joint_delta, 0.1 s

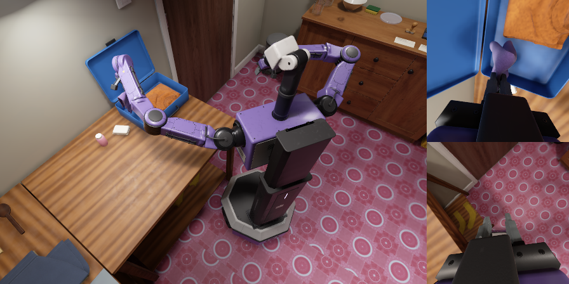R joints 120 54 79 125 -65 -91 96, 480 -138 164, 46 10 -88, 8 -99 -7, 31. L joints 127 64 60 61 -54 -104 -30, 572 595 192, 25 17 -95, -78 -54 -30, 9. Torso joints 605. Base. Camera -470 455 1085, 53 -16 -83, -34 -94 -3

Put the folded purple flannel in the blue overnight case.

L450477499450465593440495 B500500500
